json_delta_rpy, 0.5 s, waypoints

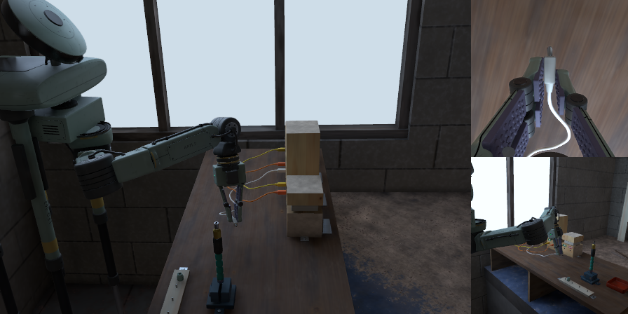R 698 -72 79, 12 -24 -96, -88 -48 1, 11. Base. Camera 1039 -1153 768, -26 87 -41, 96 27 -5

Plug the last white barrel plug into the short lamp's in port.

{"arm": {"position": {"x": 27.2, "y": 59.9, "z": 1.1}, "rotation": {"roll": 0.2, "pitch": -0.2, "yaw": 33.4}, "grip": 0.00}}
